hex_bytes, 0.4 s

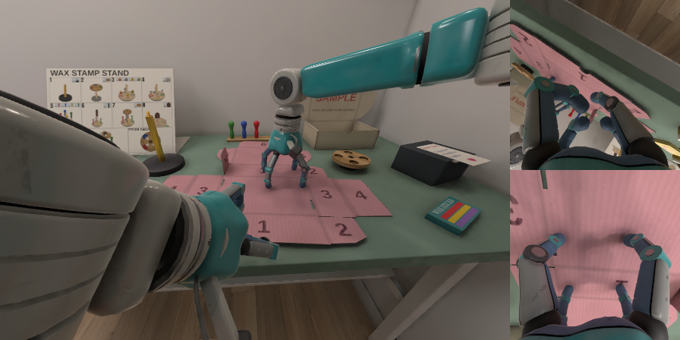R 73 241 391, -1 100 0, -74 -1 67, 105, tips 0 -60 123, 58 0 123, 0 59 123, -61 0 122. L -27 200 162, 24 75 61, -26 66 -71, 6, tips 0 0 123, 19 0 91, 0 -20 91, -19 0 91. Base. Head -3 30. Camera 1105, 0 50 87, 100 0 0

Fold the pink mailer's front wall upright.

8008008008008008002E88008008008008008008008008008008008007B884587580582582BF41800800800800800800800800800800800800800800800800800
